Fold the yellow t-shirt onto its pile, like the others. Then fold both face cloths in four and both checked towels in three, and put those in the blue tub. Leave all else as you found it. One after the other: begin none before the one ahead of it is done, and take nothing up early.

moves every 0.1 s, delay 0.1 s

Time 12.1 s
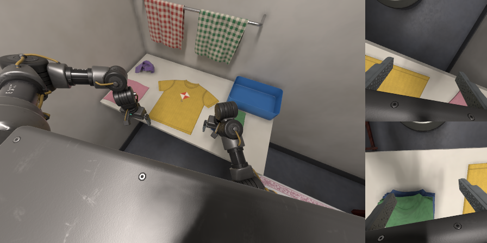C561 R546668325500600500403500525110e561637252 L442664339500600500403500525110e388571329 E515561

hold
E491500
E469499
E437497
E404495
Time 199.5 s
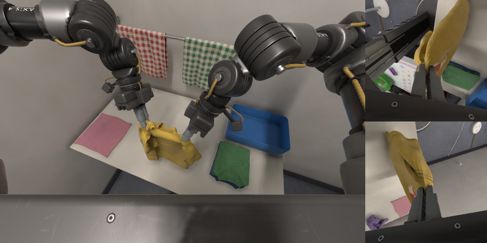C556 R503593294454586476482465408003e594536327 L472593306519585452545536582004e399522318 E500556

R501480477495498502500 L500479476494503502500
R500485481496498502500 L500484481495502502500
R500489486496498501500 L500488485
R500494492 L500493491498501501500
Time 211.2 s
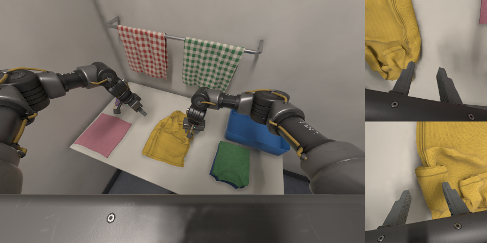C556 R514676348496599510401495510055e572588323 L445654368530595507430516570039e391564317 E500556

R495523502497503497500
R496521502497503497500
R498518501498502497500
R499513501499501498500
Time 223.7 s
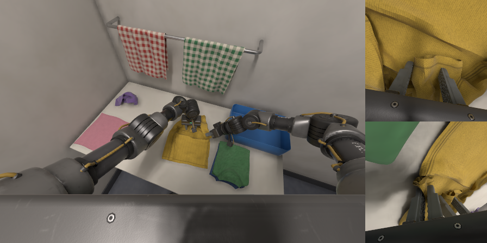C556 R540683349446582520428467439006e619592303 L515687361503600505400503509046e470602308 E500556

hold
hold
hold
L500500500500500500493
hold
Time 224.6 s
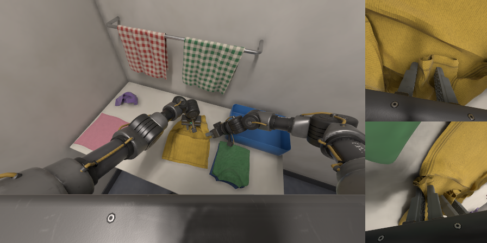C556 R540683349446582519428467439006e619592303 L515687361503600505400503509030e470603307 E500556

L500500500500500500494
hold
hold
hold
L500500500500500500492
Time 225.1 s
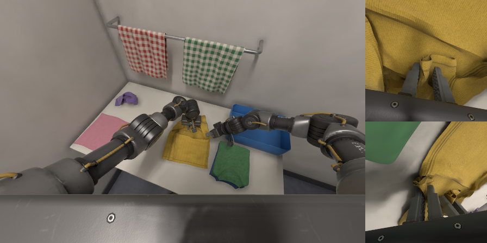C556 R540683349446582519428467439006e619592303 L515687361503600505400503509024e470602307 E500556

hold
hold
hold
L500500500500500500493
hold
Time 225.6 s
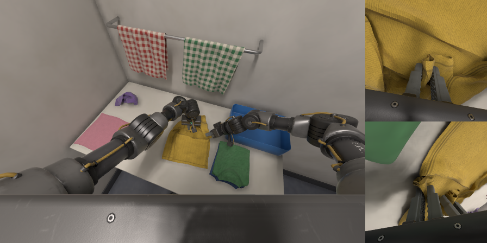C556 R540683349446582519428467439006e619592303 L515687361503600505400503509008e470602307 E500556

hold
hold
L500500500500500500495
hold
hold
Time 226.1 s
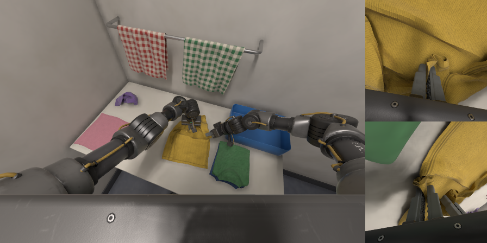C556 R540683349446582519428467439006e619592303 L515687361503600505400503509004e470602308 E500556

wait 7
R500499500499501500500 L500495500500501499500
R500499500499502500500 L499489500500501498500
R499499500498503499500 L497484501500502497500
R499499500497504498500 L495480502500503496500
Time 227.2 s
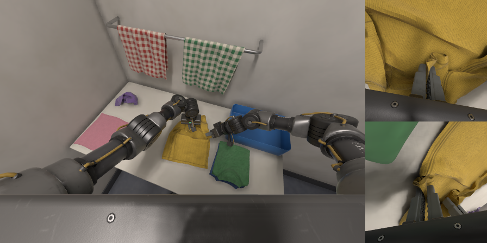C556 R540683349447583519426466442006e619592304 L515683361506600505401505511004e466604307 E500556

R498499500497504498500 L493478503500503496500
R499500500496504498500 L491479504500505496500
R499499500497504499500 L489481505501509497500
R500499500497504499500 L485482506502512497500
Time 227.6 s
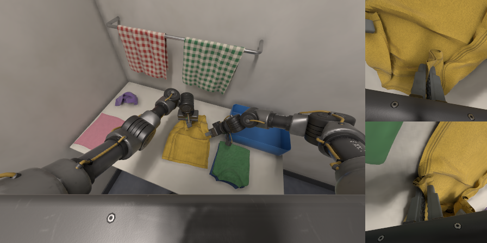C556 R539682349451585518422466448006e618592305 L511674363512599506402511519004e461605309 E500556

R499499499497504499500 L482483507502513498500
R498499500497504498500 L479485508502513498500
R498499499497503498500 L477487509502514498500
R498499499498503499500 L475489510503514498500
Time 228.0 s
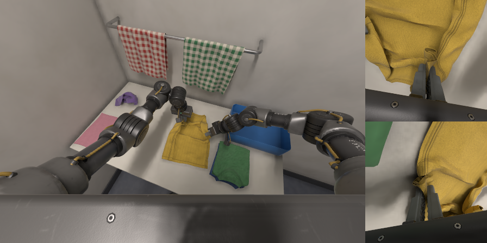C556 R539682349454587517418465454006e616592306 L502667366516598506409513539004e454604311 E500556

R498499499498504499500 L475490510503514498500
R497499499497504499500 L475493509502514498500
R497499499497504499500 L476497509502514497500
R497500499497505498500e495497505 L476500509503514497500
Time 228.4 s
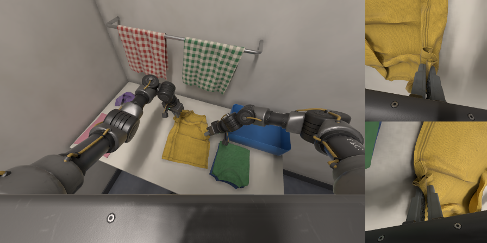C556 R538682348456588517415465461006e615592307 L491664371521598506419514558004e445602314 E500556

R496500498496505498500 L476503508503514497500
R495500498496505498500 L476505507503514497500
R495500498497505498500 L476508507503514497500
R495500498497506498500 L476509506503514497500
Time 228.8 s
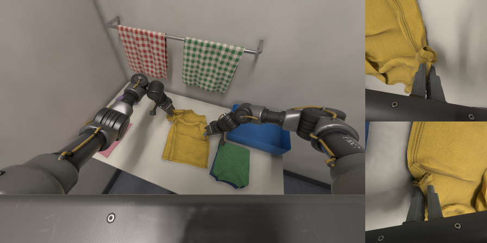C556 R536682348460590515411466469006e612591309 L481666374527596506434514574004e436601315 E500556

R494500498496506498500 L476510506503514497500
R492500498496505498500 L475511506503515497500
R492500498497505498500 L475512505503514497500
R492500498497506498500 L476511505503513497500
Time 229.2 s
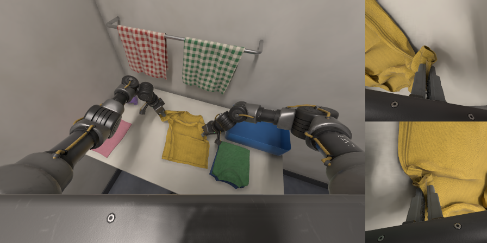C556 R533682347464592514408467478006e608592311 L471671376532595503452513587004e430599316 E500556

R491500498497506498500 L476511505502511498500
R490500499496506497500 L477510506502508498500
R488500499496507497500 L477510507502507498500
R487500500496507497500 L476511507502507498500e503477512
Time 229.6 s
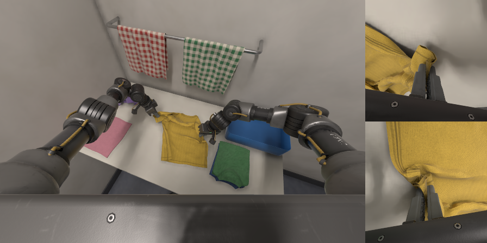C556 R528682346469594512405470489006e602593314 L460676379536593501465512593004e429591321 E500556

R487501499497506497500 L479512505502506498500
R487500499497506497500 L483512502501506498500
R490500499498505498500 L486509502501505499500
R493500500498503498500 L489507501501503499500
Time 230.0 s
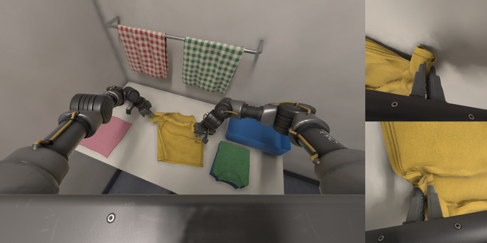C556 R523682346473596510404474498006e595593316 L453680380539592500473512596004e426589321 E500556

R496501500
R499500500500501500500 L499501500
hold
hold
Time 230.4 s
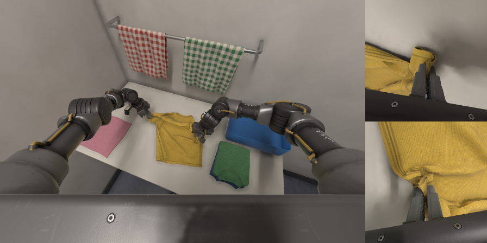C556 R522682346475596510403474500006e593594316 L451681380540592500474511596004e424591320 E500556

hold
hold
R500500500500500500540
R500499500500500500540 L500500500
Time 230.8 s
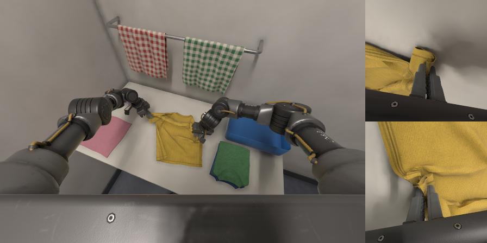C556 R522682346474596510403474500010e593594316 L451681380540592500474511596004e425591320 E500556

R500499500500500500539
hold
hold
hold
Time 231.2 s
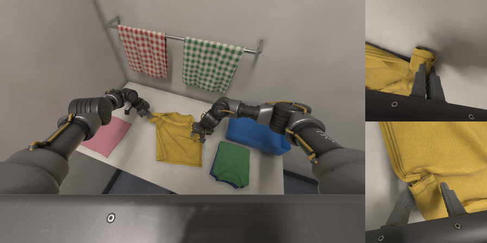C556 R522682346474596510403474500049e593593316 L451681380540592500474511596004e425591320 E500556

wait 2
R500499500
hold
R500499500
R500499500
hold
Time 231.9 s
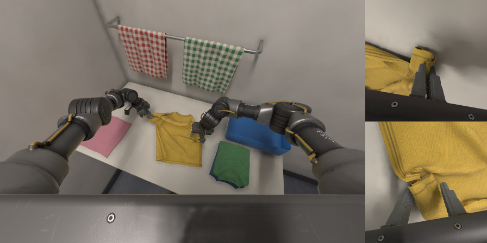C556 R522682346474596510403474500049e593593317 L451681380540592500474511596004e425591320 E500556

hold
hold
R501496498
R502492496499501499500
R503488493498501497500e499490505
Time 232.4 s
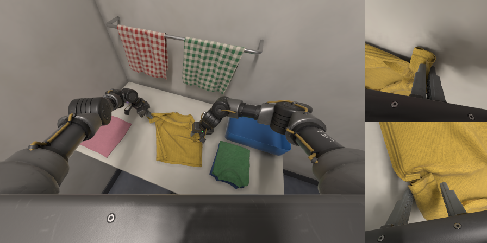C556 R523680345475596509403475501049e594592317 L451681380540592500474511596004e424591320 E500556

R502486491498501496500e498489506
R501483490499502496500e498489506
R501482488499503496500
R501481488500503496500
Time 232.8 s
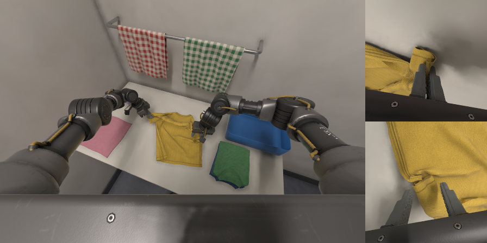C556 R524673341481598508402481504049e593588319 L451682380540592500474511596004e425591320 E500556

R501482487501503495500
R500484487502503495500
R498486488502502496500
R498490490501502497500e494510498
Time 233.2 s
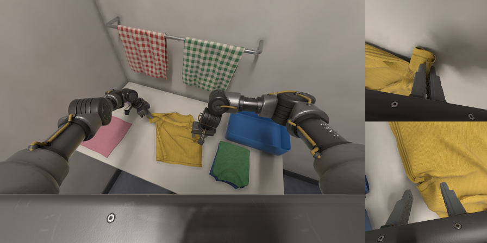C556 R523666336487599512401486508049e591585321 L451682380540592500474511596004e425591320 E500556

R499494494e496523491
R501498497e498518492
Re499507496
hold
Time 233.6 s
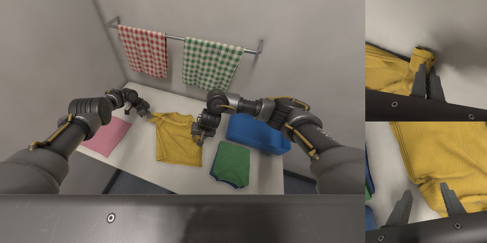C556 R523664334489599512401488509049e590591318 L451681380540592500474511596004e424591320 E500556

hold
hold
R500500500
R500500502500499500503
